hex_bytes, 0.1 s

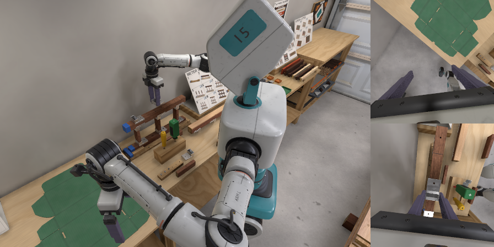R -177 740 1077, 0 100 0, 69 0 -73, 42. L -184 637 340, 0 100 0, -2 0 100, 128. Base. Camera 1020, 0 64 77, 100 1 0

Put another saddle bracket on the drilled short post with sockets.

7F9802870800800800BF2800800800800800800000800800800
